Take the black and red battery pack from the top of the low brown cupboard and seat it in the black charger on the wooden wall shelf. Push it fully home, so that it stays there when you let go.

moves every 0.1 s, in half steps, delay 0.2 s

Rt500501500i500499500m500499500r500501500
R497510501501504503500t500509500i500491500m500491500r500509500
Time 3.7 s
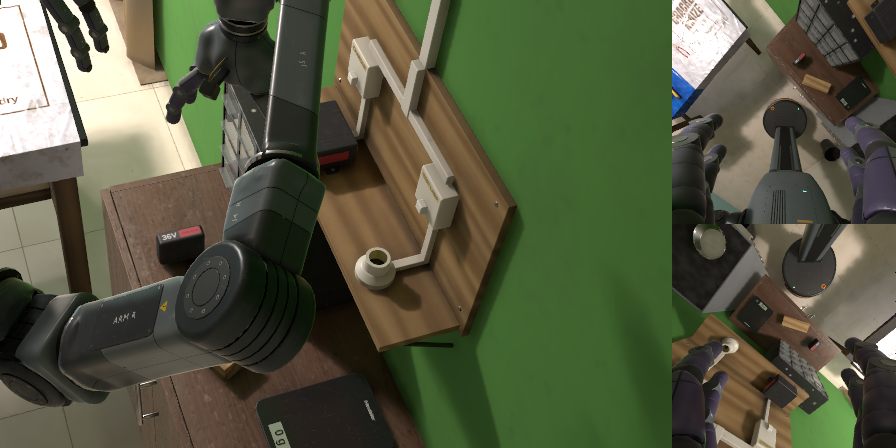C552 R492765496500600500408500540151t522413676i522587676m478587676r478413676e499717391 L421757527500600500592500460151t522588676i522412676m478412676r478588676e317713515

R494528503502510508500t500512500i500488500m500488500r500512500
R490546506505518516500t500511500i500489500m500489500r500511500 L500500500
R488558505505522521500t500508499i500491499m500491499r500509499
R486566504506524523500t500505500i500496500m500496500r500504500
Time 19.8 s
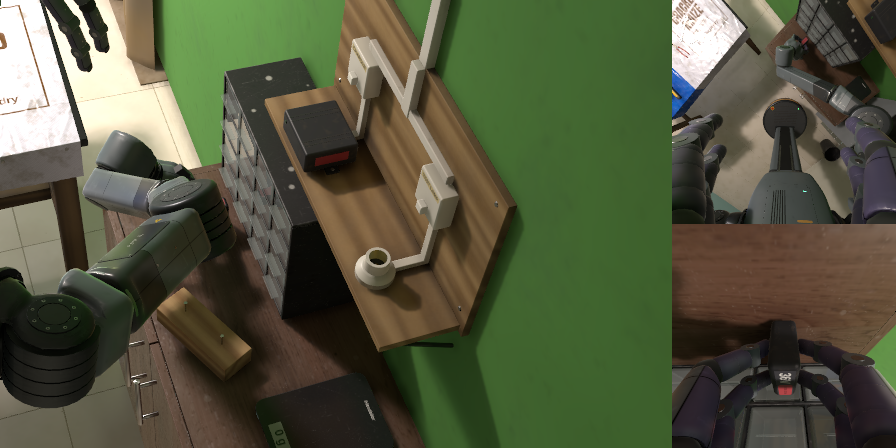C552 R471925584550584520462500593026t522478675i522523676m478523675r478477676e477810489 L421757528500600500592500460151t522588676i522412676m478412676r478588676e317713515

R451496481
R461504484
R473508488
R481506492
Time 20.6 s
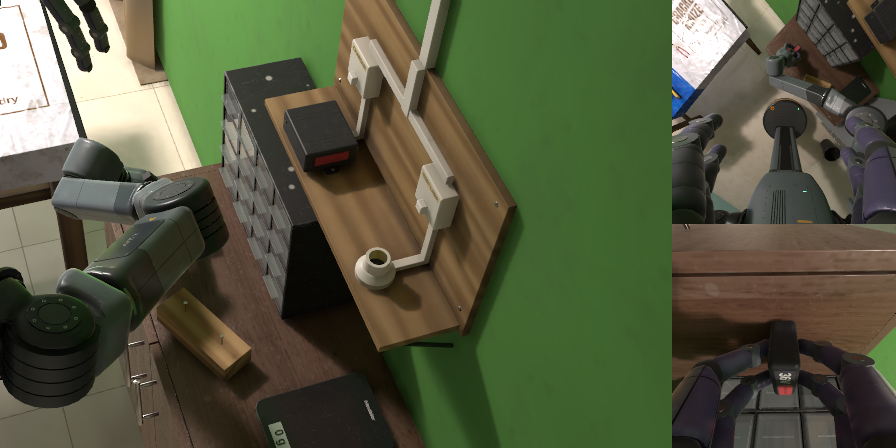C552 R457925579550584520462500593026t522478675i522523676m478523675r478477676e474810490 L421757527500600500592500460151t522588676i522412676m478412676r478588676e317713515

hold
hold
R501498498
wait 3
R500500500t500516494i500476491m500476491r500524491
Rt500501500i500499500m500499500r500501500
Rt500499500i500501500m500501500r500499500
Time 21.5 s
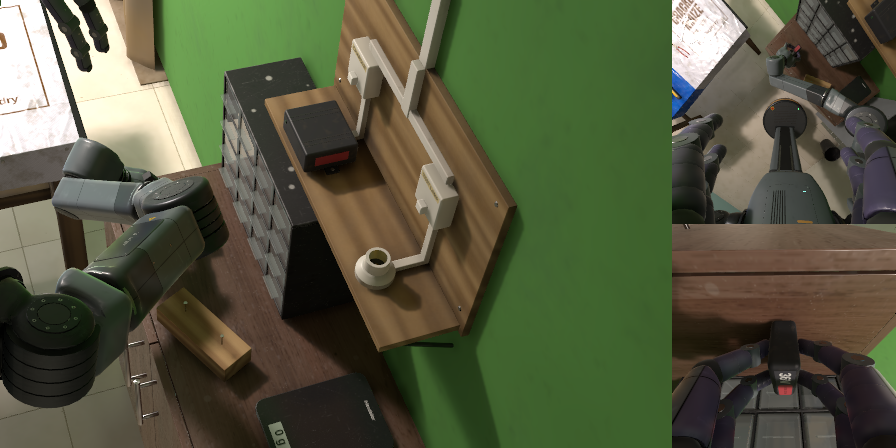C552 R458926579550584520462500593026t522478675i522523676m478523675r478477676e474810490 L421757527500600500592500460151t522588676i522412676m478412676r478588676e317713515

R501500498t500497500i500502500m500502500r500498500
Rt500497499i500503499m500503499r500497499
Rt500492500i500508500m500508500r500492500
Rt500484501i500517500m500517500r500483500
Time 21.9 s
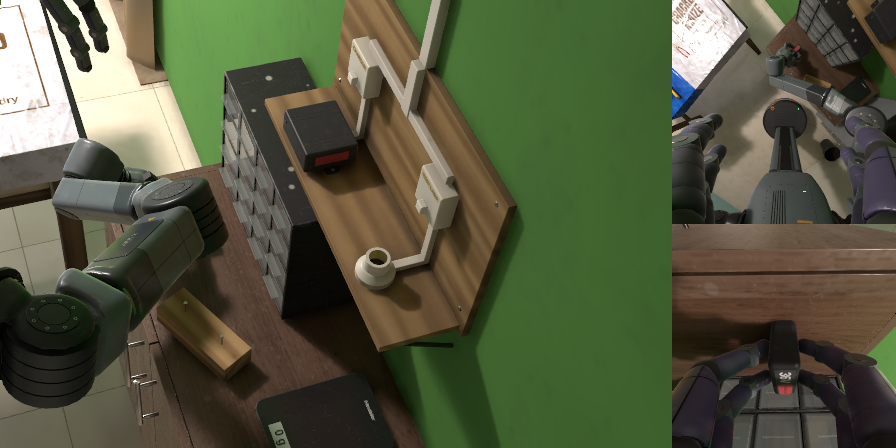C552 R458926579550584520462500593032t522475676i522526676m478526676r478475676e474810490 L420757527500600500592500460151t522588676i522412676m478412676r478588676e317713515

Rt500478501i500522500m500523500r500477500
R498500499t500474500i500526500m500526500r500474500
Rt500473500i500527500m500527500r500473500
Rt500478500i500523500m500523500r500477500
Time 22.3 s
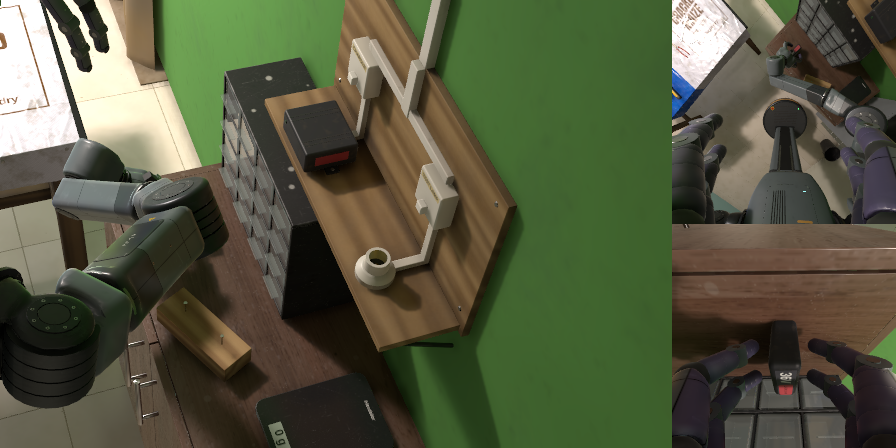C552 R458926579550584520462500593077t522451676i522548676m478548676r478452676e474810490 L421757527500600500592500460151t522588676i522412676m478412676r478588676e317713515

hold
hold
hold
hold
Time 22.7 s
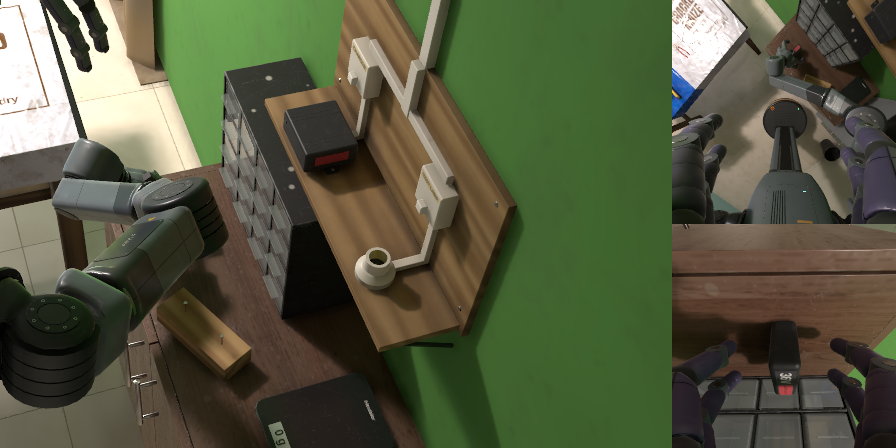C552 R458926579550584520462500593121t522430676i522570676m478570676r478430676e474810490 L420757527500600500592500460151t522588676i522412676m478412676r478588676e317713515

hold
hold
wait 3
R496490498502502501500
R491476495503504504500
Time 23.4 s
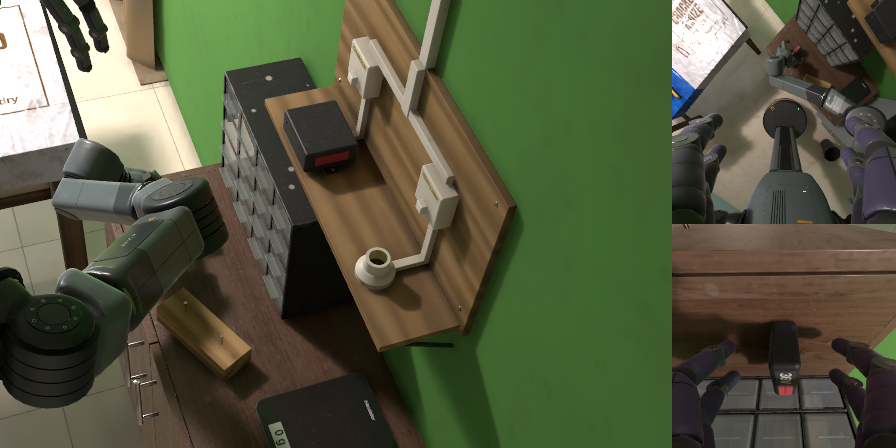C552 R458926579550584520462500593121t522430676i522570676m478570676r478430676e474810490 L421757527500600500592500460151t522588676i522412676m478412676r478588676e317713515

R490464493504506509500
R489454490505510516500
R490452488508514523500
R493456487511516526500e561468474
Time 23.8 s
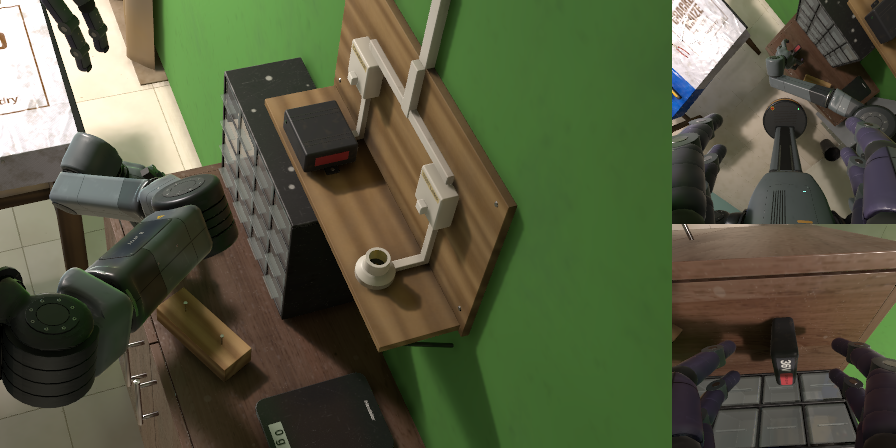C552 R455920578547586521466496594122t522430676i522570676m478570676r478430676e478808489 L420757527500600500592500460151t522588676i522412676m478412676r478588676e317713516

R499468486512518529500
R504474488513520532500
R506482489513520532500
R508486489513518532500
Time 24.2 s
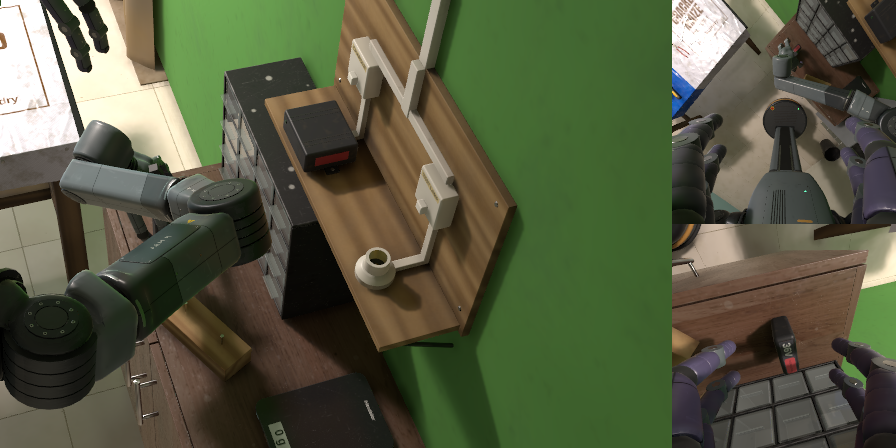C552 R454912575531592524480482596122t522429676i522570676m478570676r478430676e491802484 L421757527500600500592500460151t522588676i522412676m478412676r478588676e317714515

R509490487511518531500
R511492488511518531500
R511494488513518532500e542504450
R513496489514518530500e541502447
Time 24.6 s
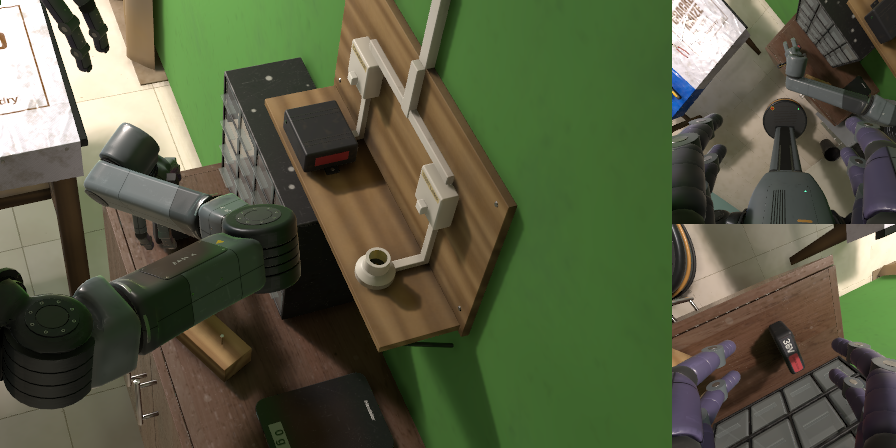C552 R455908572510595530503469595122t522429676i522570676m478570676r478430676e505803471 L421757527500600500592500460151t522588676i522412676m478412676r478588676e317714515

R513498489514518530500
R514500487513518532500
R515500488513518532500
R515502488514518530500
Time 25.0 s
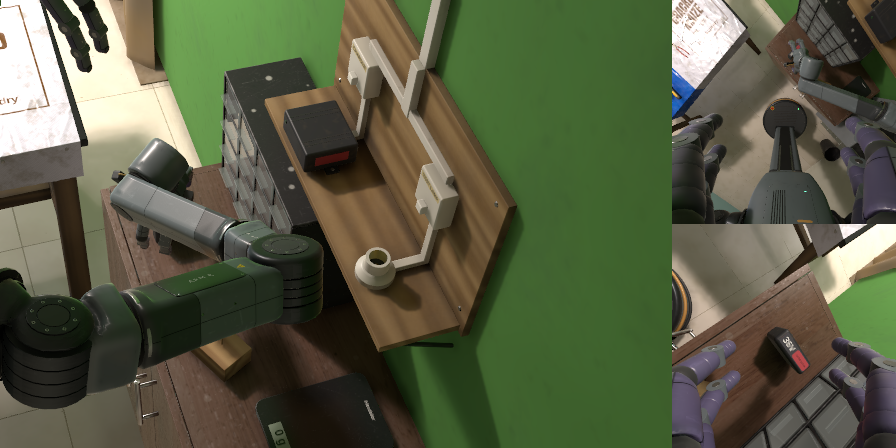C552 R457908570496592538522464591122t522429676i522570676m478570676r478430676e512804462 L420757527500600500592500460151t522588676i522412676m478412676r478588676e317714515

R515502488514520530500
R514502487513518532500
R515504488513518532500
R515506488514518530500
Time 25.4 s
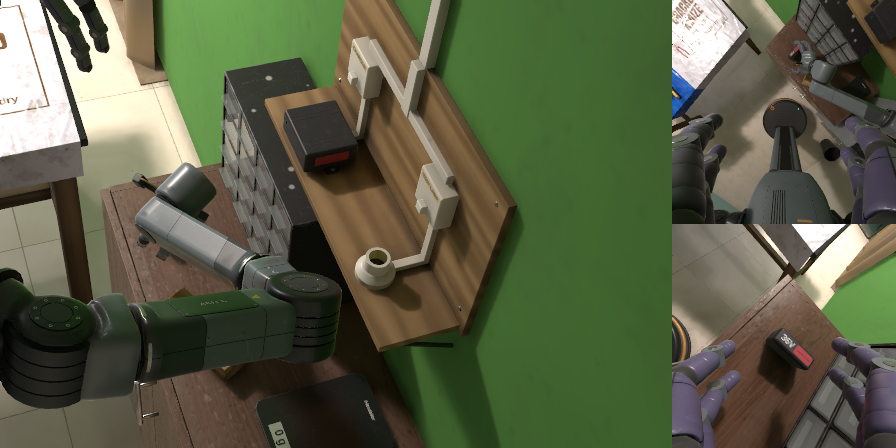C552 R460908568481585549543463582122t522429676i522570676m478570676r478430676e518808449 L421757527500600500592500460151t522588676i522412676m478412676r478588676e317714515

R514506487514518530500
R514506487515518531500
R514508487515518531500
R513512489514520530500
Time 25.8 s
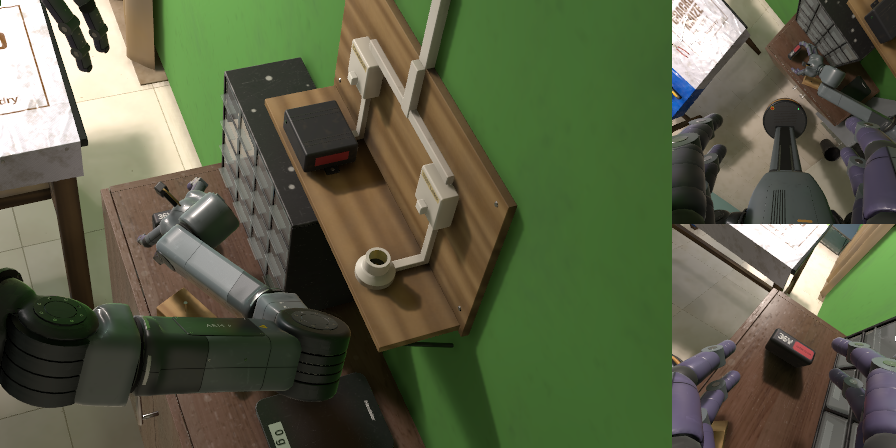C552 R463908566469573561565469570122t522429676i522570676m478570676r478430676e521814434 L421757527500600500592500460151t522588676i522412676m478412676r478588676e317714515

R512512490514520530500
R514514491514518530500
R511516492515518531500
R508518493516518529500
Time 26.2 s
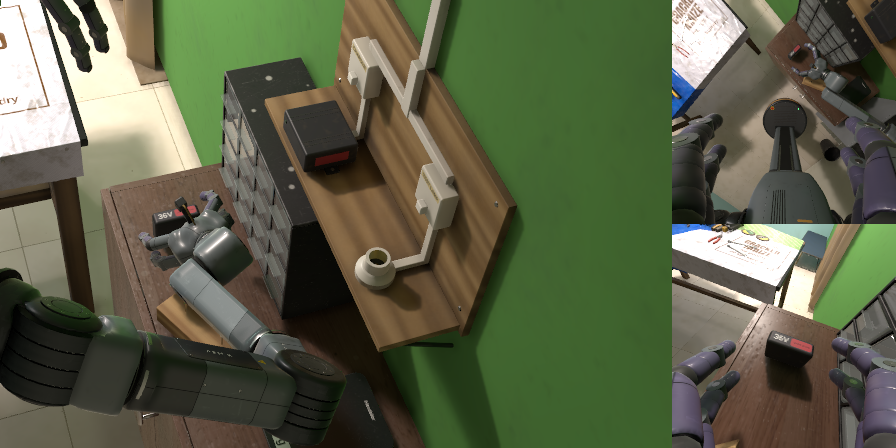C552 R466910564464559572580480557122t522429676i522570676m478570676r478430676e518824423 L421757527500600500592500460151t522588676i522412676m478412676r478588676e317714515

R506522492513518527500
R506522494512518524500
R505520496511516522500
R502518496510512519500e455546474
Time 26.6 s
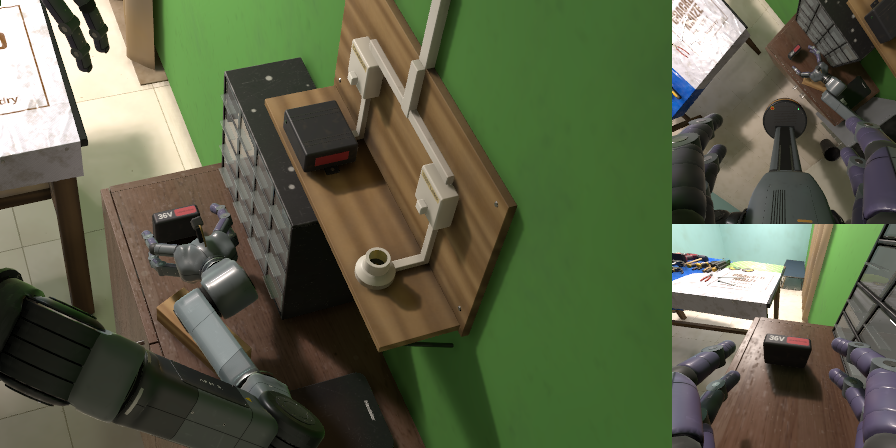C552 R467914562463544582590493544122t522429676i522570676m478570676r478430676e510837413 L421757527500600500592500460151t522588676i522412676m478412676r478588676e317714515

R500514500507510513500
hold
R500500500502502501500
R500500500
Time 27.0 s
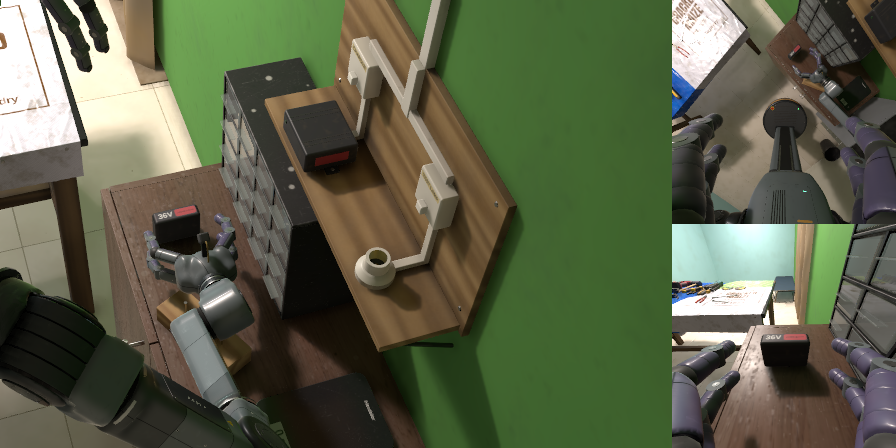C552 R467917562465536586593500538122t522429676i522570676m478570676r478430676e503843410 L421757527500600500592500460151t522588676i522412676m478412676r478588676e317713515

hold
R498504508t500506500i500496500m500495500r500504500
R492514519
R488522532i500496500r500504500
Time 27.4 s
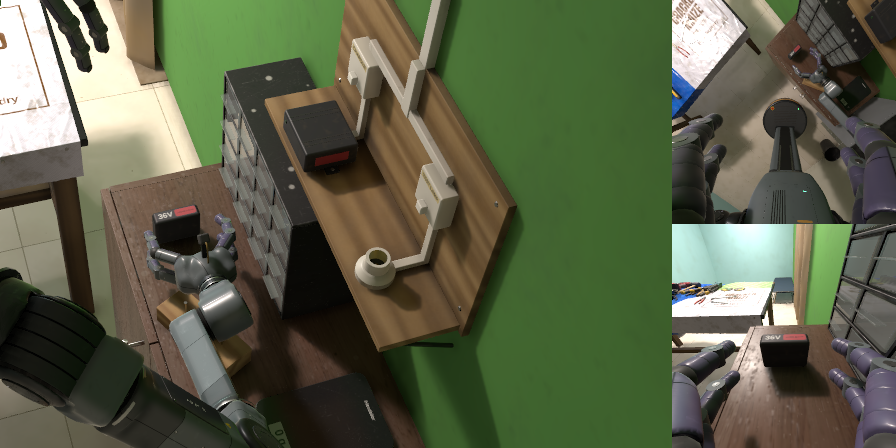C552 R467917563465536587593500537120t522430676i522570676m478570676r478430676e502845410 L421757527500600500592500460151t522588676i522412676m478412676r478588676e317713515

R484530543i500496500m500495500r500504500
R481530549i500496500m500495500r500504500
R482526543t500501500i500496500m500495500r500505500
R488518532t500502500i500496500m500495500r500505500
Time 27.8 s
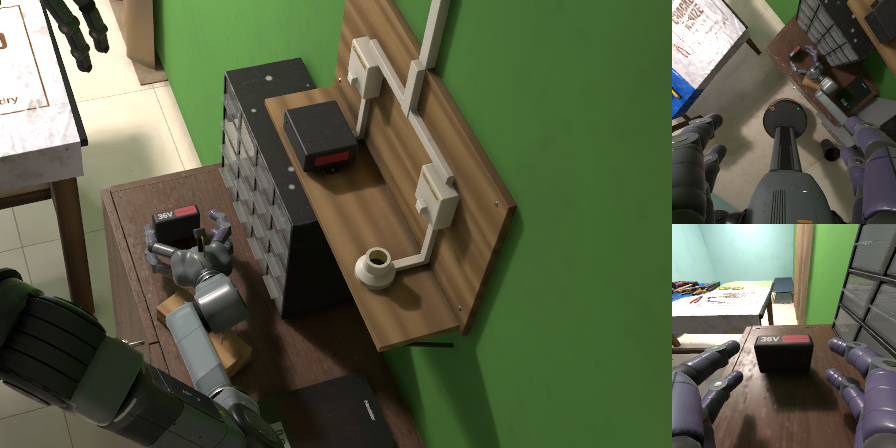C552 R464923572465535587593500538110t522435676i522565676m478563676r478435676e498848420 L421757527500600500592500460151t522588676i522412676m478412676r478588676e317713515

R491510522t500503500i500496500m500495500r500505500
R493504514t500503500i500496500m500495500r500505500
Rt500503500i500496500m500495500r500505500
Rt500504500i500495500m500495500r500505500
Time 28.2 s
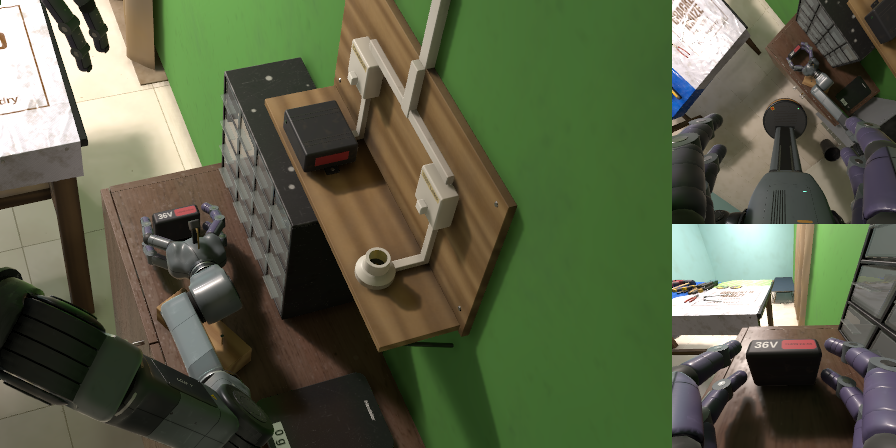C552 R462926577465535587593500537104t522438676i522561676m478558676r478440676e495850425 L421757527500600500592500460151t522588676i522412676m478412676r478588676e317713515

R500500500t500504500i500495500m500495500r500505500
Rt500504500i500495500m500501500r500505500
Rt500504500i500495500m500501500r500500499
Rt500504500i500501500r500499500
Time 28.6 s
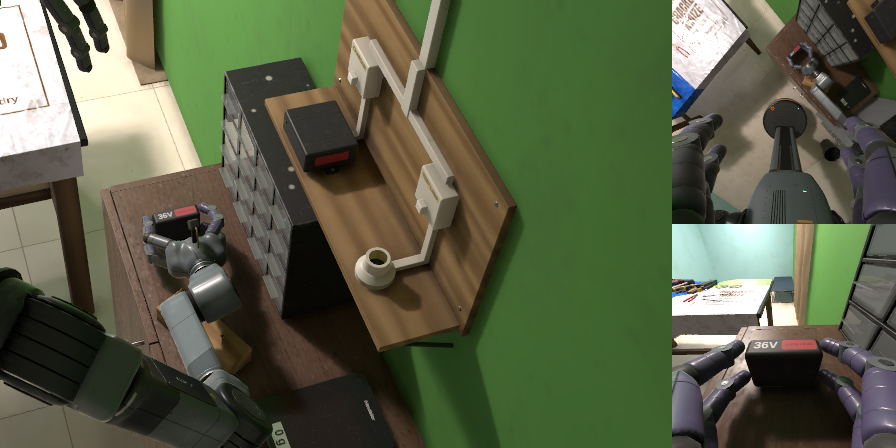C552 R462926577465536587593500537095t522442676i522556676m478555676r478444676e495850426 L421757527500600500592500460151t522588676i522412676m478412676r478588676e317713515

Ri500501500r500499500
Rt500503500i500493500m500493500r500508500
Rt500516498i500472497m500473497r500528497
Rt500530495i500454490m500455491r500545491
R498490499501498498500t500535493i500449486m500450487r500551487
R496468495498496495500
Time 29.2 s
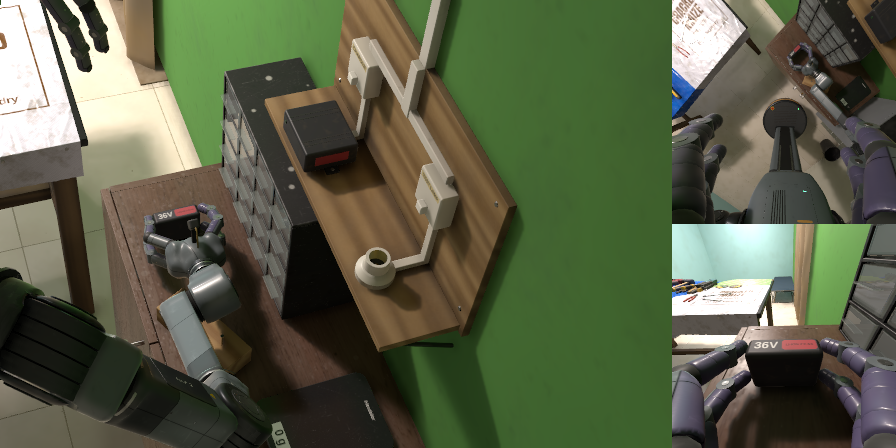C552 R462926577465536587593500537089t522446676i522554676m478554676r478446676e494850426 L421757527500600500592500460151t522588676i522412676m478412676r478588676e317713515

R489442494496494491500i500450487m500451488
R481424488492492485500
R472418481492488477500
R467420476490484472500
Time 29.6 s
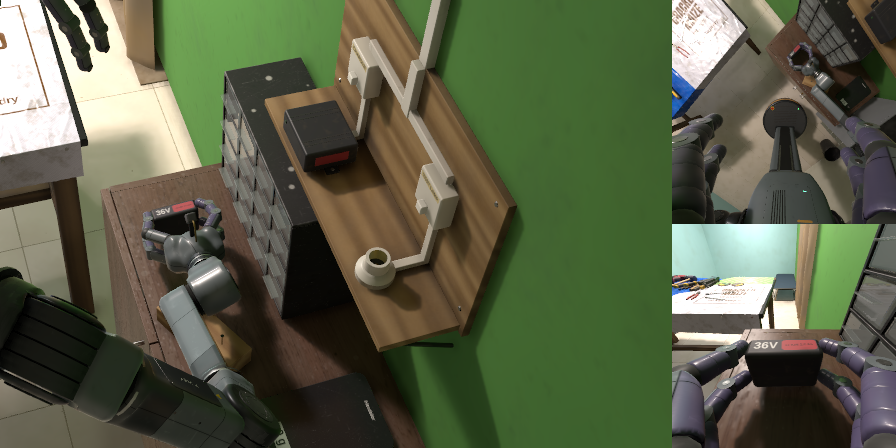C552 R460918576464540584591496540087t522447676i522553676m478553676r478447676e501845423 L421757528500600500592500460151t522588676i522412676m478412676r478588676e317713515

R468426474488482471500
R476430473487482473500
R483432473485482472500
R489430474486480470500
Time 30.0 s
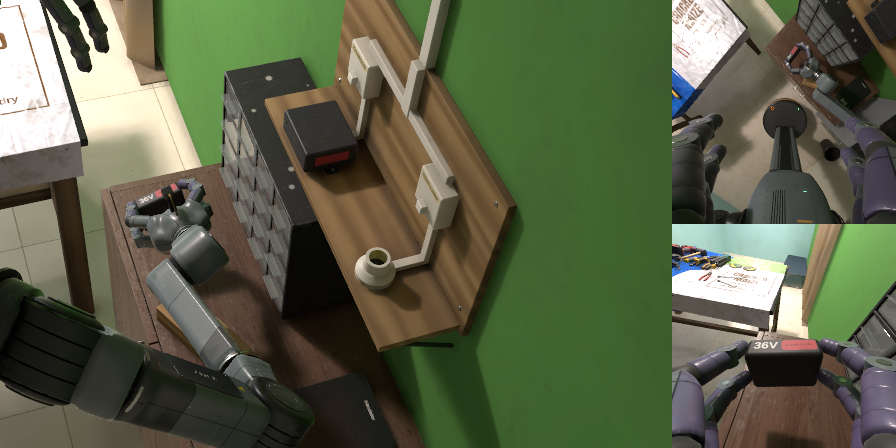C552 R453902570465554577584481551087t522447676i522553676m478553676r478447676e513831424 L421757527500600500592500460151t522588676i522412676m478412676r478588676e317713515

R497430476487480473500
R503428477487480473500e534418525
R511424479485478472500
R519422481485478472500
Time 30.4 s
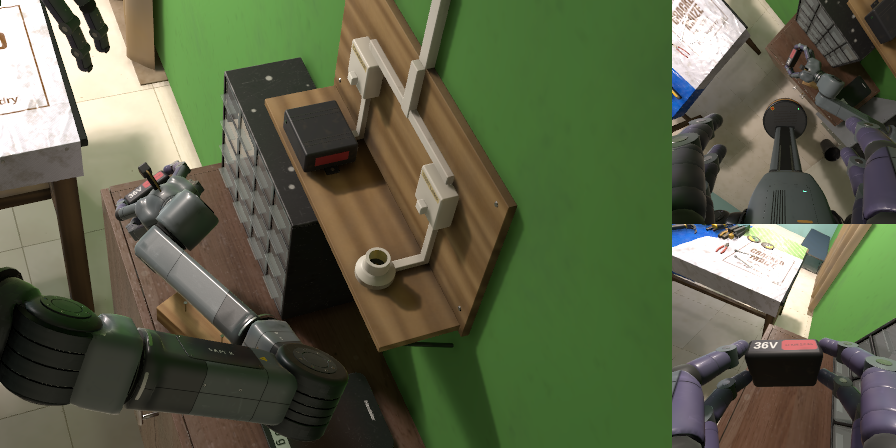C552 R452888564469568566571470564087t522447676i522553676m478553676r478447676e522814429 L421757527500600500592500460151t522588676i522412676m478412676r478588676e317713515

R523420483485478474500
R527418483485478474500
R532414483487478473500
R538414484487478473500
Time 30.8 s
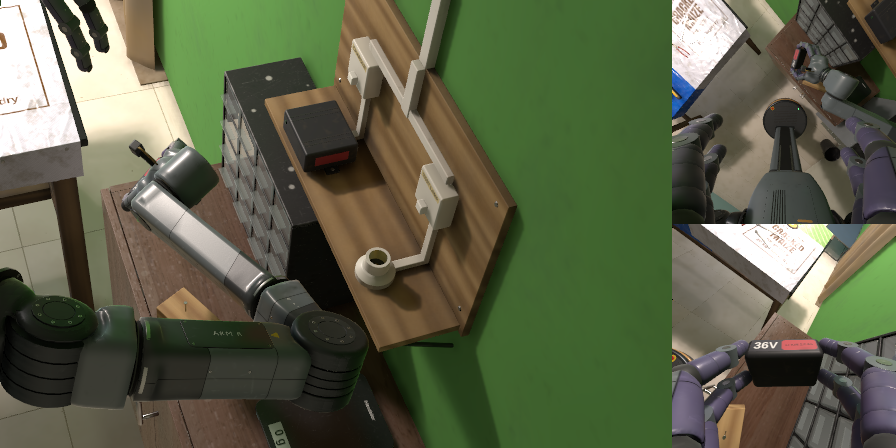C552 R456871560475580554552464577087t522447676i522553676m478553676r478447676e526800431 L421757527500600500592500460151t522588676i522412676m478412676r478588676e317714515

R541412486486478475500e505448512
R543412487485476474500e504450514
R545412488485476474500e501452519
R547412489486478475500e501456516 Le500500500
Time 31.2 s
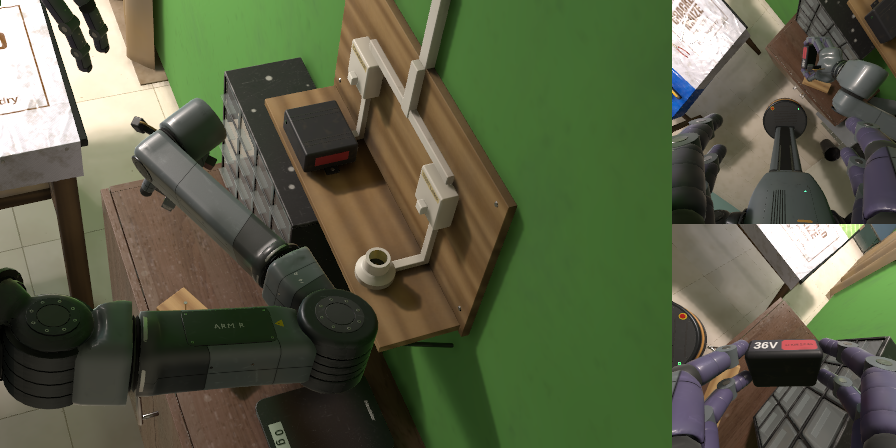C552 R463856556482588544534463587087t522447676i522553676m478553676r478447676e528792432 L421757527500600500592500460151t522588676i522412676m478412676r478588676e317713515

R549408488486478475500e498456517
R552408487486478475500
R552412487487478473500
R554412488487478473500
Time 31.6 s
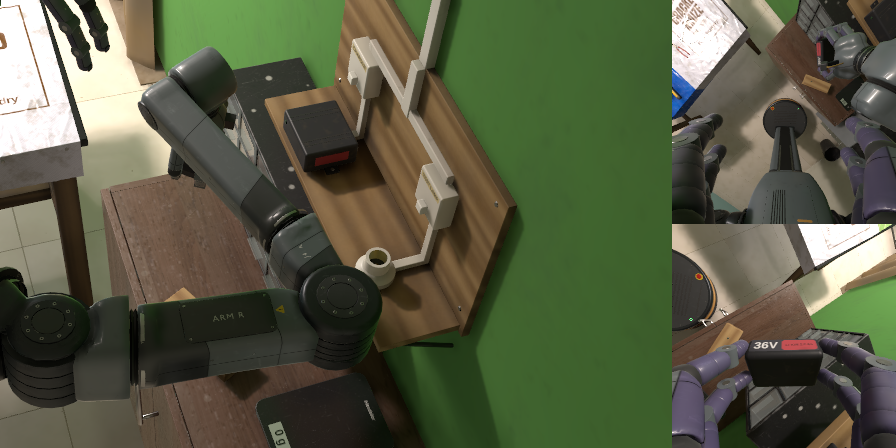C552 R476835552495595531508469595087t522447676i522553676m478553676r478447676e528780435 L421757527500600500592500460151t522588676i522412676m478412676r478588676e317713515

R553414490485478474500
R555416491485478474500
R557424491487480473500e493462514
R558438492487480473500
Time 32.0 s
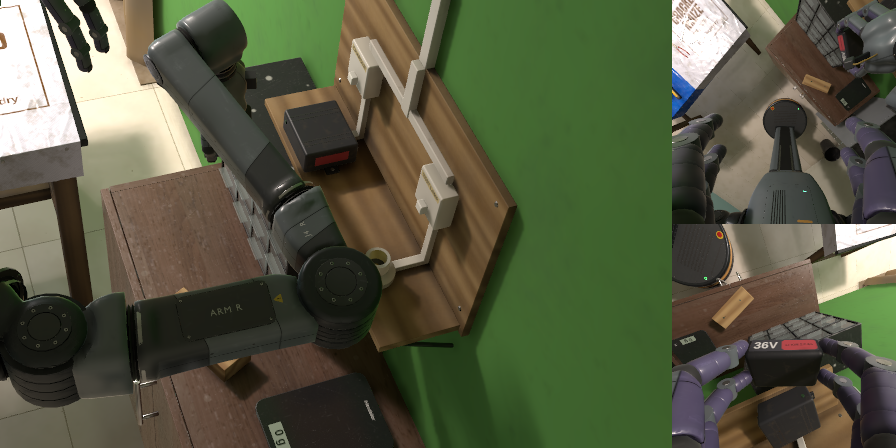C552 R488817549510597522486480597087t522447676i522553676m478553676r478447676e527774438 L421757527500600500592500460151t522588676i522412676m478412676r478588676e317713515

R560460498489482474500
R566490512490486477500
R564508520491488482500
R554510522496492486500
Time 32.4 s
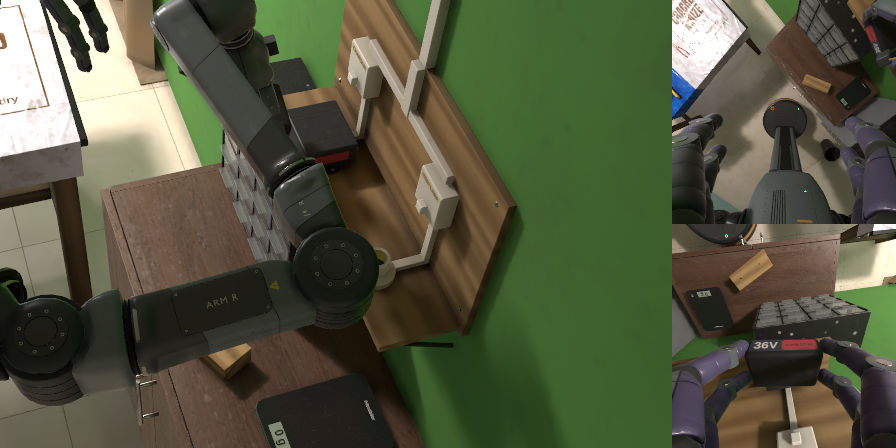C552 R501806547526595516469492595087t522447676i522553676m478553676r478447676e525769440 L420757527500600500592500460151t522588676i522412676m478412676r478588676e317713515

R537506515498496490500
R517500507500498496500
hold
hold
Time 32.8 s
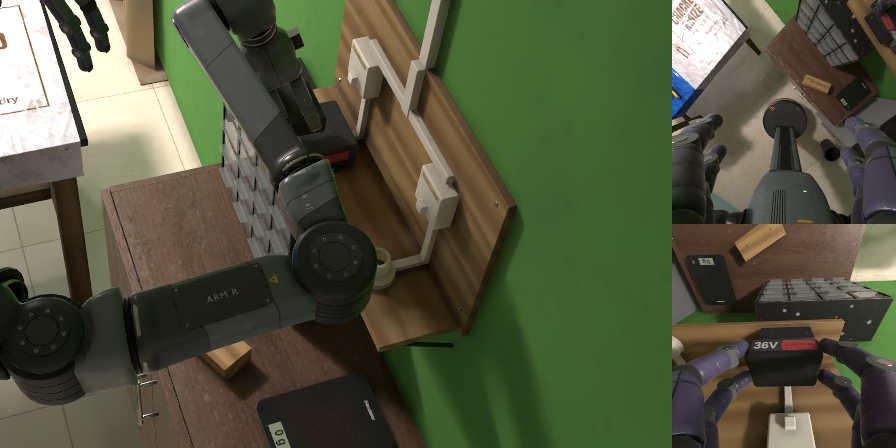C552 R512809551532594514463499593087t522447676i522553676m478553676r478447676e525770441 L421757528500600500592500460151t522588676i522412676m478412676r478588676e317713515

hold
R503508504
R505522507498500499500
R509528509
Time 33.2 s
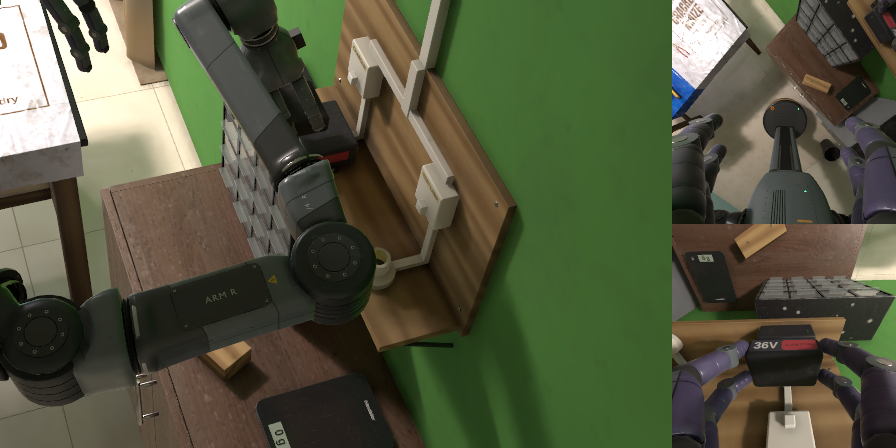C552 R512808551533593515463498593087t522447676i522553676m478553676r478447676e525770441 L420757527500600500592500460151t522588676i522412676m478412676r478588676e317713515

R509528509
R510526507e500500500
R511524506499500497500e500500500
R512516504
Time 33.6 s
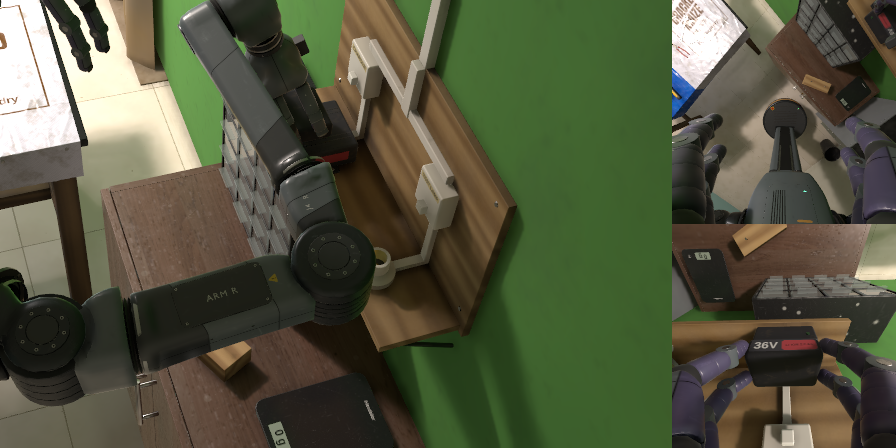C552 R514814553533593513463500593087t522447676i522553676m478553676r478447676e525772442 L421757528500600500592500460151t522588676i522412676m478412676r478588676e317713515

R512512504500500500500
R515506506
R517500507
R517496507
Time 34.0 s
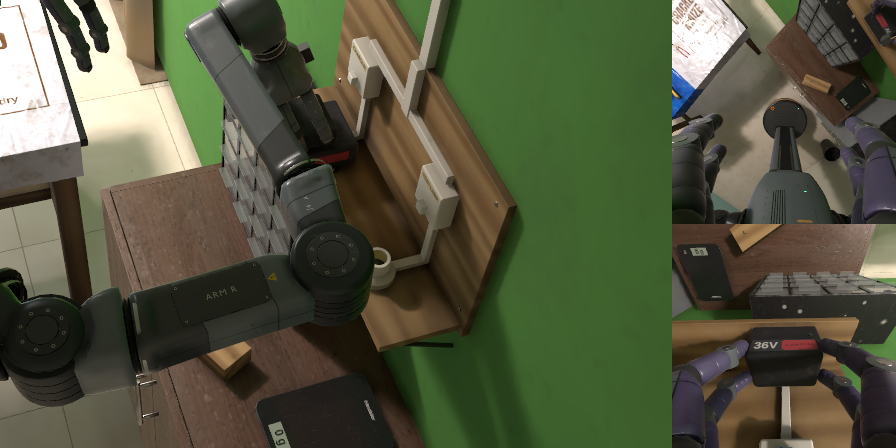C552 R517819555534593513463500593087t522447676i522553676m478553676r478447676e525772443 L421757527500600500592500460151t522588676i522412676m478412676r478588676e317713515

R518496505
R515496506
R513496505
R512498504
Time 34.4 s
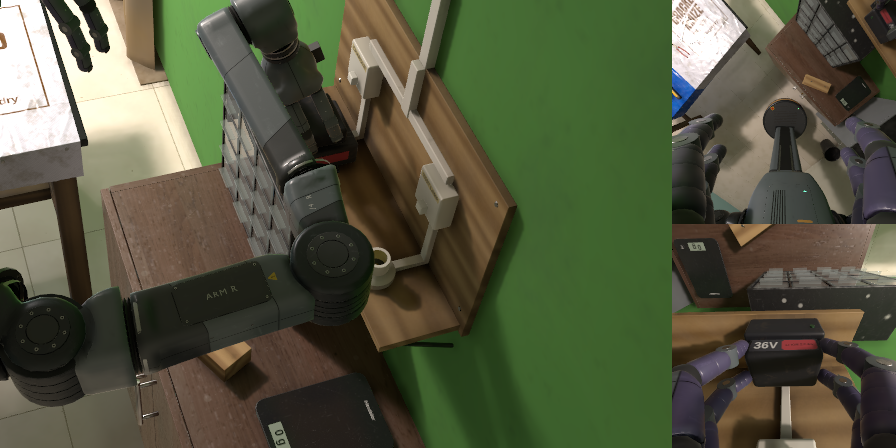C552 R521819556534593513463500593087t522447676i522553676m478553676r478447676e525773443 L421757527500600500592500460151t522588676i522412676m478412676r478588676e317713515

R510498503
hold
hold
hold
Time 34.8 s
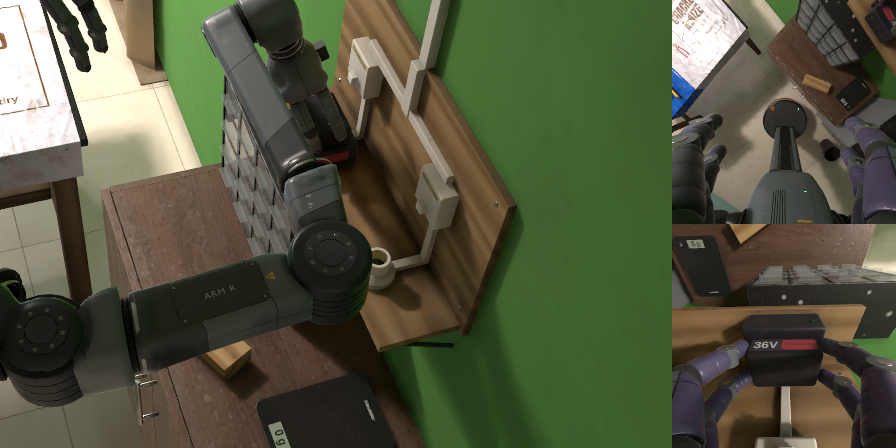C552 R522819557534593513463501593087t522447676i522553676m478553676r478447676e525773444 L420757527500600500592500460151t522588676i522412676m478412676r478588676e317713515

hold
R506496501
R500496500
R495496497
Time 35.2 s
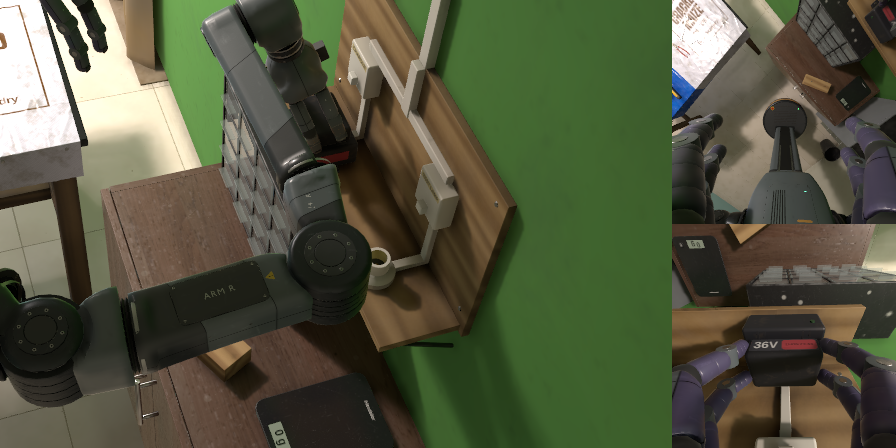C552 R522819557534593513464500593087t522447676i522553676m478553676r478447676e525773444 L420757527500600500592500460151t522588676i522412676m478412676r478588676e317713515

R488496496
hold
hold
hold
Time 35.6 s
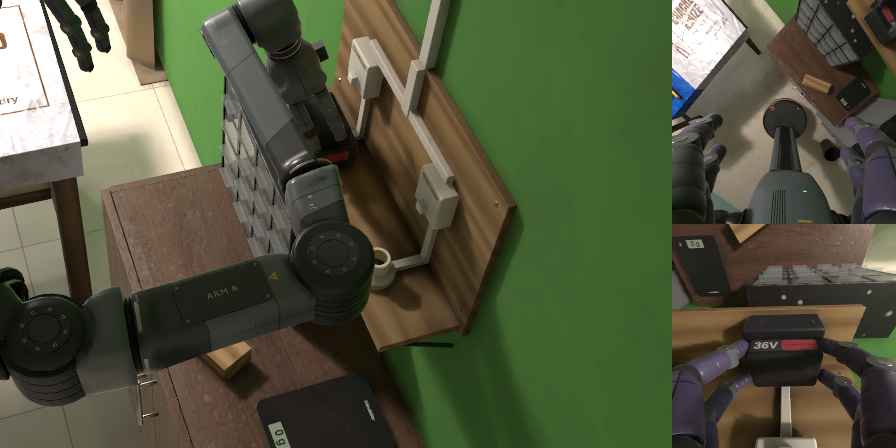C552 R522819557534593513464500593087t522447676i522553676m478553676r478447676e525773444 L421757528500600500592500460151t522588676i522412676m478412676r478588676e317713516

R495498497t500517498i500473497m500474497r500526497 L495498497
R500498500t500501500i500500501m500500501r500501500
Rt500499500i500501500m500501500r500499500
Rt500498500i500502500m500502500r500498500
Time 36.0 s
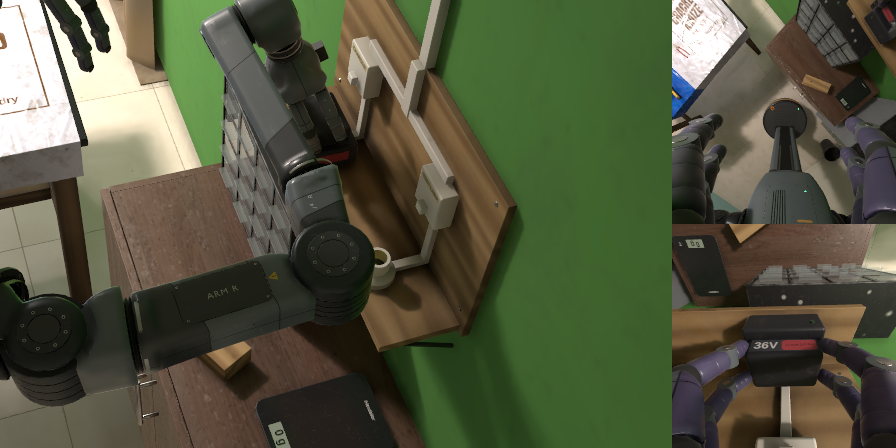C552 R522819557534593513464500593088t522447676i522554676m478554676r478447676e525773444 L421757527500600500592500460151t522588676i522412676m478412676r478588676e317713515

Rt500497500i500503500m500503500r500497500
Rt500492500i500507500m500507500r500493500
Rt500484500i500515500m500515500r500484500
R498498499i500514500m500514500r500485500 L498500499
